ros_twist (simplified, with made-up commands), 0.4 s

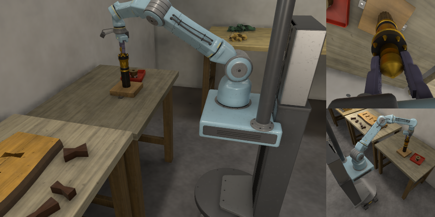R 672 -146 1029, 0 0 -100, -63 78 0, 28. Base. Camera 68 1087 1419, 26 -83 -49, -96 -28 -3

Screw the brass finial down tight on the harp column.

twist: {linear: {x: -0.017, y: -0.005, z: 0.000}, angular: {x: -0.01, y: -0.01, z: -1.46}}
gripper: {position: 0.000}
cmd_vel: {linear: {x: 0.000, y: 0.000}, angular: {z: 0.000}}
